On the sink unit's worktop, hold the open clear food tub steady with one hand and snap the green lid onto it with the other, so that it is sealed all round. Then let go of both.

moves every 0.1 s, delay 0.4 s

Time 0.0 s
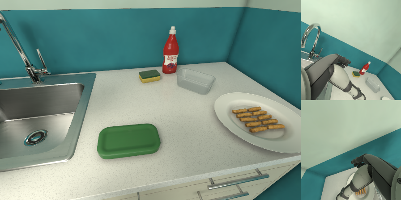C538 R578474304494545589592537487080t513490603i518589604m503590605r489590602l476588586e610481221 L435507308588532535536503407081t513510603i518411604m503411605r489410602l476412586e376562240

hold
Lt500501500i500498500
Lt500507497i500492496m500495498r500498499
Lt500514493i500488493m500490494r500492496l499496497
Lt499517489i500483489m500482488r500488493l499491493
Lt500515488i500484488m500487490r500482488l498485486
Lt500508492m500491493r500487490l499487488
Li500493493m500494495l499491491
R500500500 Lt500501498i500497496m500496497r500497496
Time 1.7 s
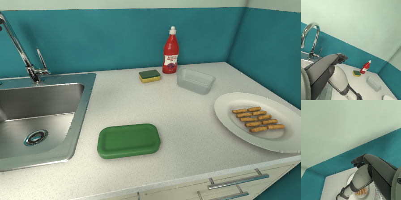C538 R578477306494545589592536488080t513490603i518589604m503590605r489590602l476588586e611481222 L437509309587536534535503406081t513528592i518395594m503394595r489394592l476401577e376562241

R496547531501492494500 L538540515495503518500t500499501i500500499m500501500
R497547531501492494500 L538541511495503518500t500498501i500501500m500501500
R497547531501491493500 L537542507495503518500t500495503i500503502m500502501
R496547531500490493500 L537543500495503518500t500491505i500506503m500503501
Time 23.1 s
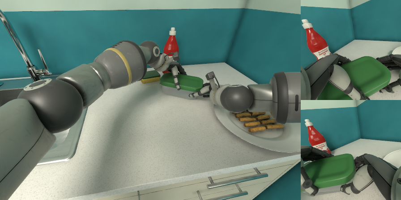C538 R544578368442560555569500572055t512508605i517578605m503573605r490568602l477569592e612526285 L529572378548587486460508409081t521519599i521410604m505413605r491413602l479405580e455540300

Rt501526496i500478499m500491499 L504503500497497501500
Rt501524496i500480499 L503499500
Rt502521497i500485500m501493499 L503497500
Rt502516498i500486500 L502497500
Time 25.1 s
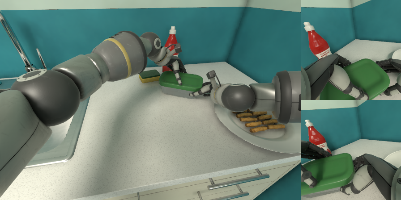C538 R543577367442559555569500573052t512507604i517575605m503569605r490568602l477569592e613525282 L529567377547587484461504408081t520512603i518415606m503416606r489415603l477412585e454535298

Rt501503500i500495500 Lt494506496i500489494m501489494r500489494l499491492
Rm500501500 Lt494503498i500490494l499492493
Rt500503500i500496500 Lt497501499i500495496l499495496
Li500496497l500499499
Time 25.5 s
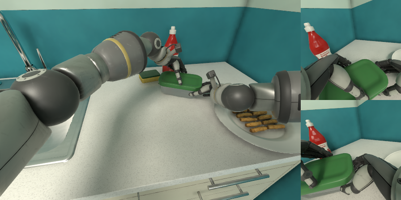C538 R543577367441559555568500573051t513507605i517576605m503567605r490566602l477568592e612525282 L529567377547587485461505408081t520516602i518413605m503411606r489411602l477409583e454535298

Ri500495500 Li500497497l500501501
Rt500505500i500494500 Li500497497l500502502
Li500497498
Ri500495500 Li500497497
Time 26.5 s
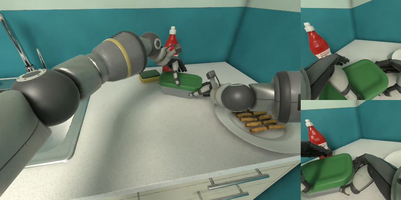C538 R543577367441560555569500573053t513506604i517575605m503569605r490566602l477568592e612525283 L529567377547587485461505408081t513521598i517404601m504400600r489400596l476403579e454535298

Lt499500500i501497497
Li500497497
Rt500502500i500498500 L498500499501499502500i500497497
Rt500501500i500501500 L496500497501498505500t499499500i500497497
Rt500499500m500501500r500501500l500501500 L495502496502497507500i500497497
Ri500501500 L498505497502496508500i500497497
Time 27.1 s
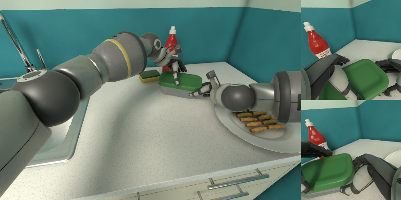C538 R543577367441560555569500573053t513506604i517575605m503569605r490566602l477568592e612525283 L529568377547587484461504408081t513521598i518404601m504400600r489400596l476403579e454535298

Rt500498500i500501500m500502500r500502500l500502500 L500507500501496507500i500497497
Rt500498500i500502500m500502500r500502500l500502500 L502506501501497505500t501501500i500497497
Ri500501500m500503500r500503500l500503500 L500505501501498503500i500497497
Ri500499500m500504500r500506500l500505500 L500502500i500497497
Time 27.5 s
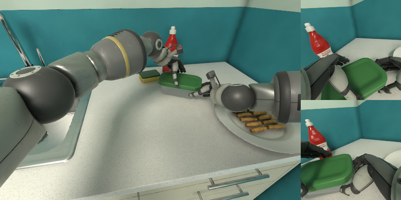C538 R543577367441560555569500573055t513505604i517576605m503569605r490566602l477568592e612525283 L528568376541591488464504407081t512520598i517404601m504400600r489400596l476403579e452533299

Ri500497500r500507500l501504500 Li500497496
Rt500501500 Li500496495
Li500498497
Li500499500
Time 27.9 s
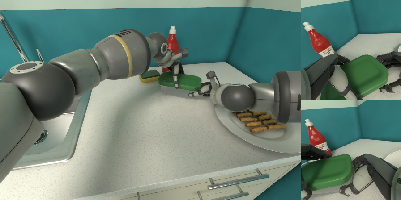C538 R543577367442560555569500573058t513504604i517577605m503571605r490568602l477570592e612525283 L528570376535593491468503405081t513521598i517403601m504400600r489400596l476403579e453532299

Rl500501500
hold
Rl500501500
Rl500501500 Lt499496502i500506503m500504502r500503502l500503503
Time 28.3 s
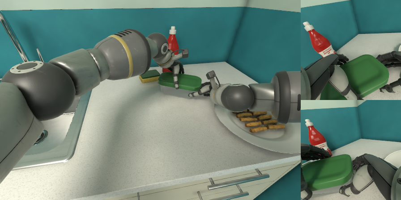C538 R543578367442560555569500573058t513504604i517575605m503574605r490575602l477574592e612525283 L528570376535593491468503405081t513521598i517400597m504400600r489400596l476403579e453532299

Lt499494503i500508504m500506503r500504503l500505504
Li500507504r500504503
Lt500499501i500505503m500505503r500505503l500499499
Lt500502499i501500500m500504503r500505503
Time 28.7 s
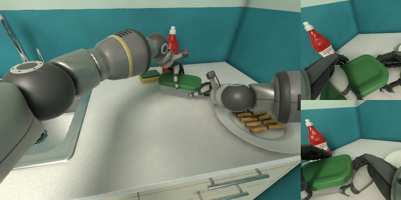C538 R543577367442560555569500573058t513504604i517575605m503574605r490575602l477576591e612525283 L528570376535593491468503405081t513521598i517400599m504400600r489400596l476403579e453532299

Lt500502498i500500499m500504502r500505503
Lm500505501r500505502
Lt500499500i500502501m500501500r500501500
Lt500491504i500505503m500502501r500502501
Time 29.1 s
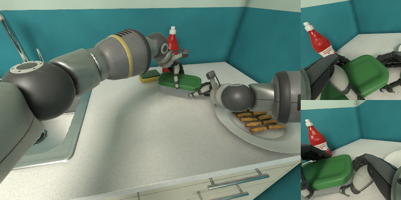C538 R543578367442560555569500573058t512504604i517575605m503574605r490575602l477576591e612526283 L528570376535593491468503405081t512518600i517406602m504407603r489405600l476405581e453532299

Lt500484506i500509504m500504501r500502501l500501501
Lt500480506i500511503m500507501r500504501
Lt500482505r500506501
Lt500481504i499512503m500509501
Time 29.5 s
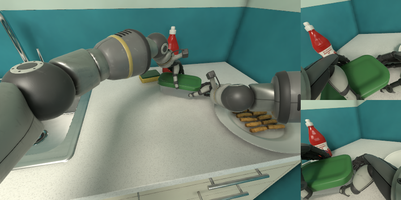C538 R543578367441560555569500573058t512504604i517575605m503574605r490575602l477576591e612526283 L528570376535593491468503405081t513519599i518407602m504409605r489408601l476404580e453532299

Lr500503501
Lt499482504r501506502
Lt498483504i500513504r501503501
hold
Ri500499501 Lt497484503r500504501
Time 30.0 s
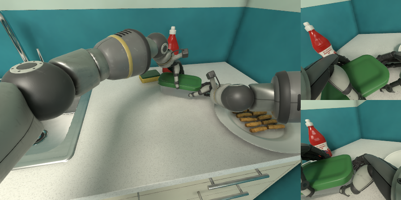C538 R543578367442560555569500573058t512504604i517575605m503574605r490575602l477576591e612526283 L528570376535593491468503405081t513516601i518409603m503410605r489409601l476405581e453532299

hold
L500499500
Ri501498500 L500498501
L501497501t496485503m501510501
L501496500
Ri500498500
hold
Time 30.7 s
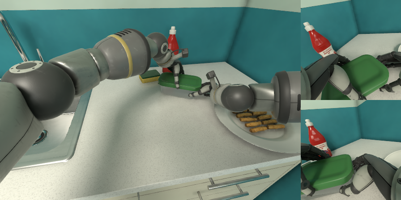C538 R543578367442560555569500573058t512504604i517576606m503574605r490575602l477576591e612526283 L528570376535593491468503405081t514515601i518408603m503409605r489409601l476405581e453532299

hold
Lt498486503r501505502
L500500500
hold
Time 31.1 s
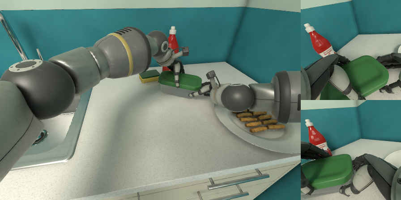C538 R543577367442560555569500573058t512504604i518575605m503574605r490575602l477576591e612525283 L528569376535593491468503405081t512515601i518408603m504409605r490408601l476405581e453531299

Ri499498500 Lt498487503i499513504r500507502
hold
hold
hold
Ri500499500 L500499500
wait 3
Ri501500499 L500502500
L500504500
L500504500
hold
Ri500499501 Lt499487503
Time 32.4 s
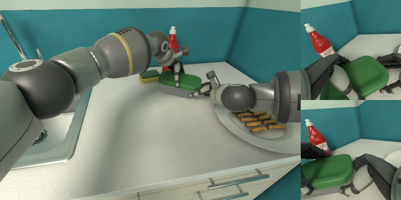C538 R543578367442560555569500573057t512504604i517574605m503574605r490575602l477576591e612525283 L528569376535593491468503405081t512516601i518408603m503410605r489409601l476405581e453531298

hold
Rt500499500i500500501m500501500r500501500l500501500 Lt499490503i499510503m501507501r500505502
Rt500495500i500504500m500504500r500504500l500504498 Lt499497501i500503501m500502500r500502501
Rt500492500i500508500m500508500r500508500l499507497 Lt499500500i500499500m500499500r500499500
Rt500490500i500511500m500510500r500510500l499509496 Lt499500500r500499499l500499499
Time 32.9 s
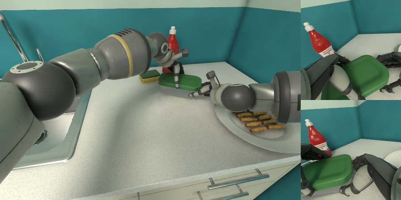C538 R543578367442560555569500573058t512504604i518575605m503574605r490575602l477576591e612526283 L528570376535593491468503405081t513516601i518408603m503410605r489409602l476405581e453532299

Rt500490499i500510499m500511500r500511500l500508496 Lt499500499i500500499m500499499r500499499
Rt500493499m500508500l500505497 L500500500t499501499i500500499m500499499r500499499l500498498
Lt499503498i500497498m500497498r500497498l500497497
Lt500506496i500492495m500492495r500492495l499494494
Lt502509494i500490494m500489493r500490493l498492492
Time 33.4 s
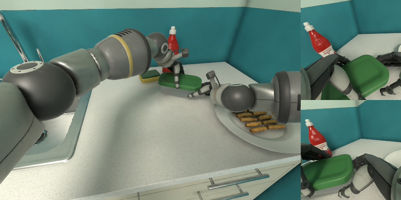C538 R543578367442560555569500573073t512497605i518583605m503582605r490583603l476583589e612526283 L528570376535593491468503405081t513517600i518406602m503408605r489407601l476405581e453532299

Lt500506495i500492494m500490493r501491494
Lt500503498i500496497
Lt499500500m500498498l500500499
Ll500501501
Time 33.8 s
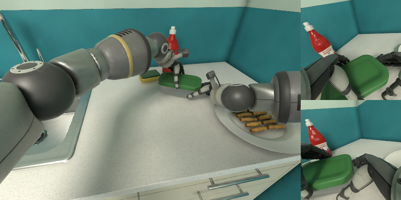C538 R543578367442560555569500573080t512490603i518589604m503590605r490590603l477585587e612525283 L528570376535593491468503405081t512522597i518402599m503403601r489402598l476400576e453532299

Ll501502502
Ll501502503
hold
R501500500 L500499500
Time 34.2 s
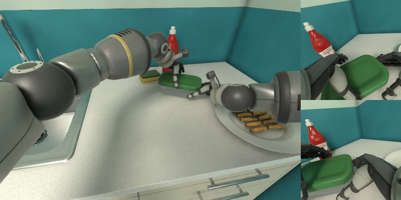C538 R543578367442560555569500573080t512490603i518589604m503590605r490590603l477585587e612525283 L528570376535593491468503405081t513526594i518396595m503395596r490395593l475396571e453532299

R503499498 L500495500
R507497496 L500490499
R513492492 L497481496
R519487489 L493473492e486481499
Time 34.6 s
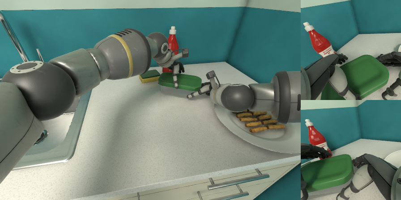C538 R543578367442560555569500573080t512490603i518589604m503590605r490590603l477585587e612525283 L528570376535593491468503405081t512526594i518396595m503395596r490395593l475398574e453532299

R524480486 L485466485
R525474485 L479465478
R525470485 L475466475
R523471487 L476468475
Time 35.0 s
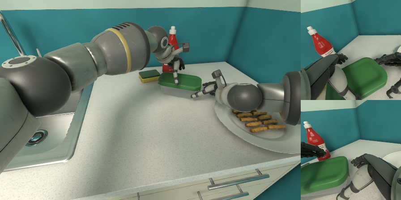C538 R548574364442560555569500573080t512490603i518589604m503590605r490590603l477585587e617526276 L527563375535593491468503405081t512526594i518396595m503395596r490395593l475399574e450527298

R517478491 L482475480
R510486494 L489483487e484487494
L495493495
R502498500
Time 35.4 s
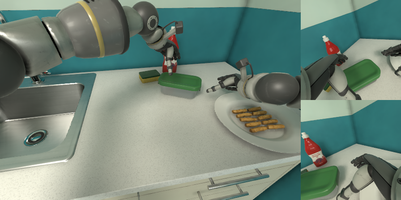C538 R558564359441559555569500573080t512490603i518589604m503590605r490590603l477585587e623528265 L518550366535593491468503405081t512526594i518396595m503395596r490395593l475399574e438520297

L500500500
hold
hold
L500500500
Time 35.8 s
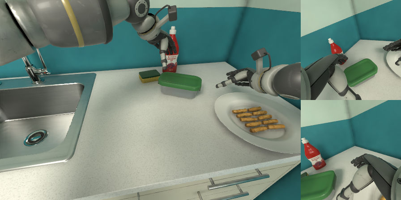C538 R561559356441560555568500573080t512490603i518589604m503590605r490590603l477585587e626531258 L514544361535593491468503405081t512526594i518396595m503395596r490395593l475399574e430514294

hold
hold
hold
hold
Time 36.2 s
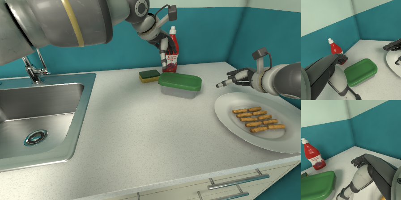C538 R562559356441559555569500573080t512490603i518589604m503590605r490590603l477585587e626531258 L514544361535593491468503405081t512526594i518396595m503395596r490395593l475399574e430514294

hold
hold
hold
hold
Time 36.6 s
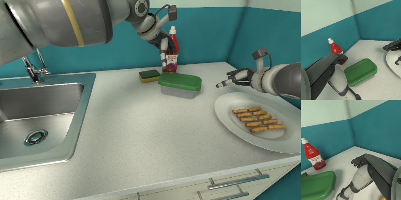C538 R562559356441559555569500573080t512490603i518589604m503590605r490590603l477585587e626531258 L514544361535593491468503405081t512526594i518396595m503395596r490395593l475399574e430514294

done
